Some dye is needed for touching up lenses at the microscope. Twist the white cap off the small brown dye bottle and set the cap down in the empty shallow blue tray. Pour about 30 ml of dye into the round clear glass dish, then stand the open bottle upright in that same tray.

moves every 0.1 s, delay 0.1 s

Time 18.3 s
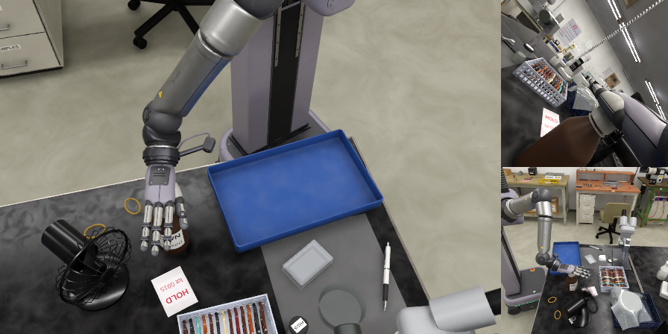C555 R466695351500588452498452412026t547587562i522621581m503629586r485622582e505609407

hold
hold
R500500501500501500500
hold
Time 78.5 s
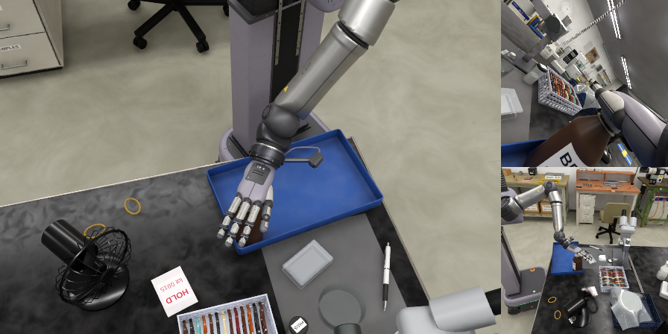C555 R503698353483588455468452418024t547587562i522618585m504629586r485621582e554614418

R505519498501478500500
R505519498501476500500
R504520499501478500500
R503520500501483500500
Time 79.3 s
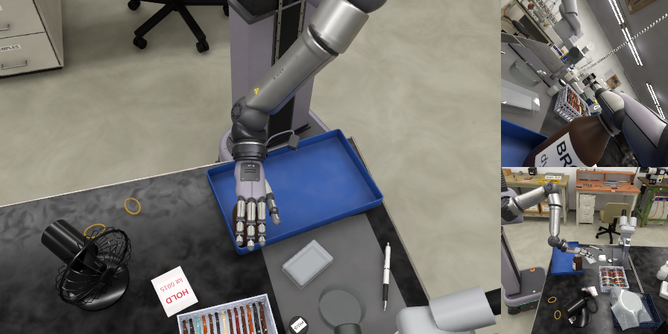C555 R505697354501588452500452412024t547587562i522618585m504629586r485621582e545614412

R501520497501499500500
hold
R501519498501497500500i500499500
R502519498501494500500i500502497
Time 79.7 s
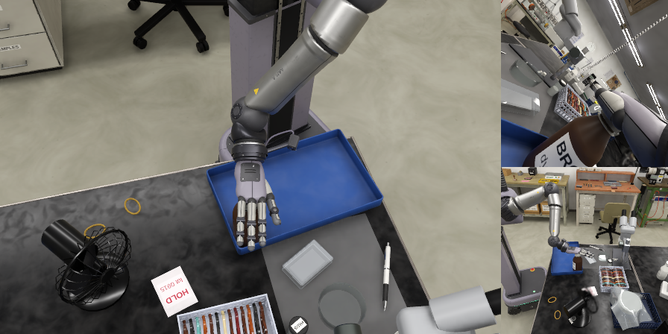C555 R505697354501588452500452412024t547587562i522618585m504629586r485621582e545614412

R503518499501488500500
R504517501501480500500
R504516502501474500500
R504515503500470499500
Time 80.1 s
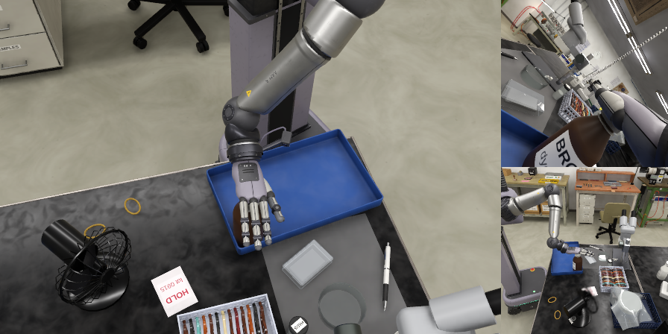C555 R506697354507588453514453413024t547587562i522618585m504629586r485621582e543615410

R504514503500468499500
R504514504500468499500e479529483
R504513504501468500500
R503513504501468500500
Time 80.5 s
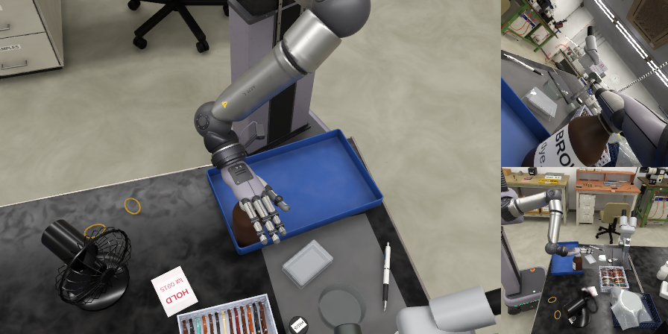C555 R508697356523588458544452424024t547587562i522618585m504629586r485621582e536620406

R503513505501467499500
R502513505501467499500e474520489
R502513505501467499500e467513490
R501512505501468499500e464507492
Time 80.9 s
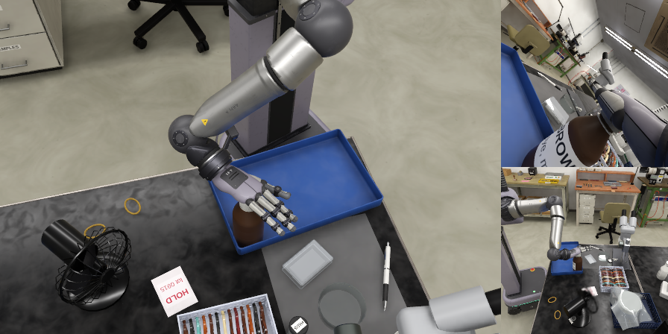C555 R508697358537588470569453445024t547587562i522618585m504629586r485621582e530626402

R501512505500468499500e462506493
R501512504500468499500e464506495
R501511505500467499500i500499500e464507496
R500510505501467500500i500502497e466508497
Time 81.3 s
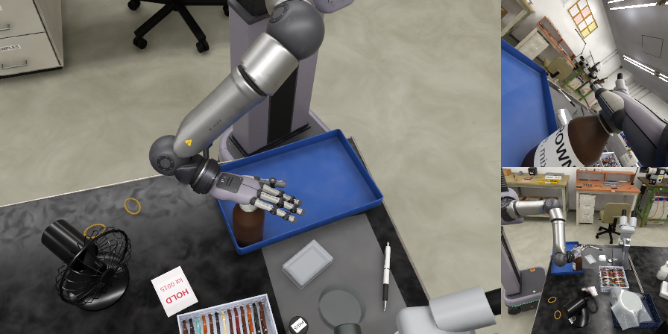C555 R508697361545588486584453474024t547587562i522618585m504629586r485621582e519626400

R499510505501468500500e469511498
R499509504501468500500i501504495e471513499
R498509504501468499500e472517500
R498509504501468499500e475521500
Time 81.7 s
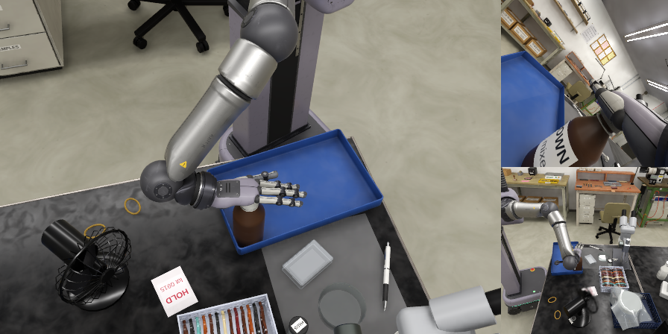C555 R508697363547588504588453507024t547587562i522618585m504629586r485621582e509628400

R497507503500470500500e478522499
R498504503500473500500i500499500e485520500
R499498503501479500500i500502497e489513500
R500491503501486500500
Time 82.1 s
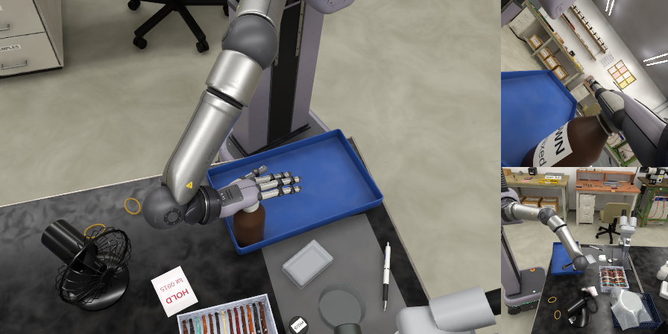C555 R506697364543588519580453537023t547587562i522617586m504629586r485621582e502633400

R501487503e495493501
R501485502e494489502
R501488502500499500500e494491502
Re496495502
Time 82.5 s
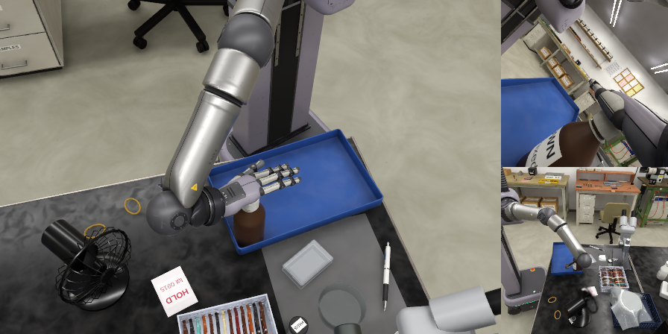C555 R506693365541588523577453543024t547587562i522618585m504629586r485621582e500632400

hold
hold
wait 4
Ri500499500
R501500502i500502497
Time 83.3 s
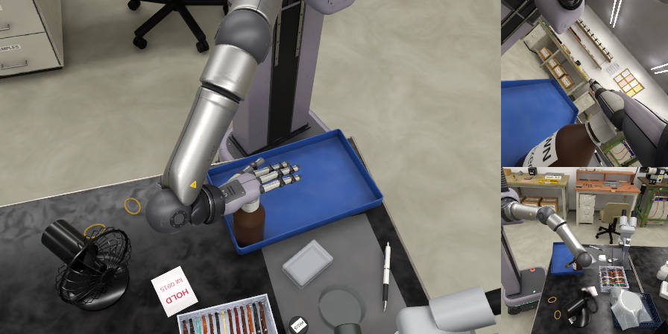C555 R506692365541588523577453543024t547587562i522618585m504629586r485621582e499630400

hold
hold
hold
R500495500500502502500
R500490498501505506500e498485504
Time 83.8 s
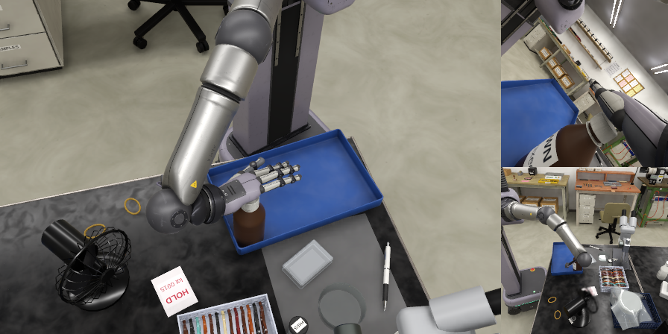C555 R506692365541588523577453543024t547587562i522618585m504629586r485621582e499630400

R500482496502513514500e501467507
R500477494504522522500
R499475493506531530500
R499476492509538533500
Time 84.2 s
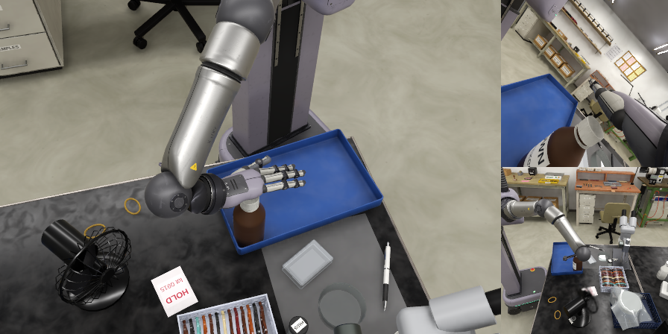C555 R506687363529594520590466528024t547587562i522618585m504629586r485621582e500621402

R498481492512543531500
R498485493514547526500
R498489494516550519500
R497490495516552513500e523484509
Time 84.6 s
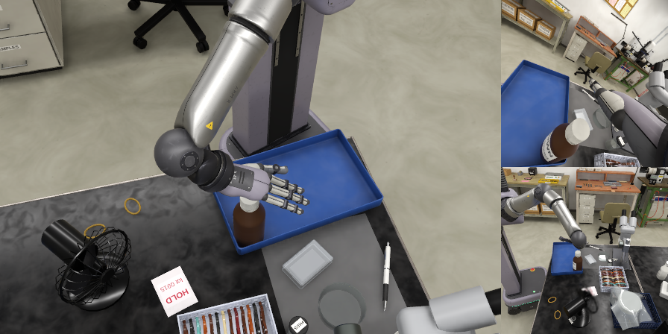C555 R504681361506596526597500476024t547587562i522618585m504629586r485621582e512607407

R497491496515554506500e516486509
R496491497512555501500i500499500e513484511
R496491499507556496500i500502497
R495491500502556494500
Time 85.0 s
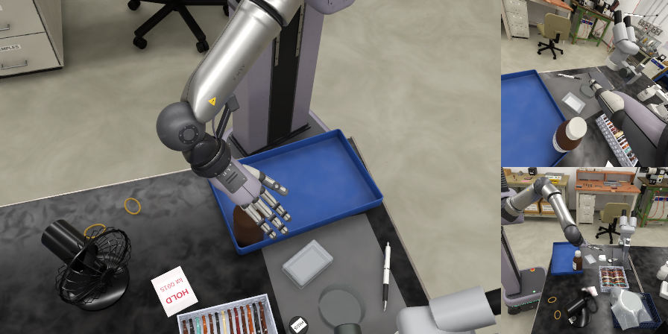C555 R503678359519592534563515424023t547587562i522617586m504629586r485621582e519601410

R495492503498556492500
R496492504494555492500
R497493506491554494500
R498494506490550496500
